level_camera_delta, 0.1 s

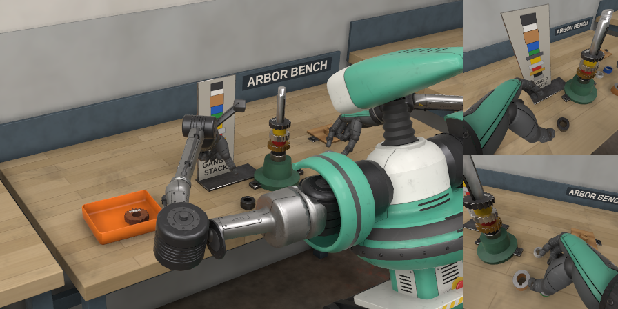R 302 871 1692, -44 87 -24, -49 -1 87, 33, tips 15 13 125, 15 79 126, 6 44 74, -10 40 66, -22 39 60. L 6 823 1512, 46 87 19, 37 1 -93, 68, tips 15 -5 124, 24 -88 125, 6 -89 125, -10 -40 66, -22 -39 60. Base. Camera 957, 1 47 88, 100 -2 0

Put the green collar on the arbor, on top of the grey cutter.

R528531501500499499493t500501500i500501500m501500500r500500499l501500500 L500500500500500500499t500500500i500500500m500500500l500500500 B500500500
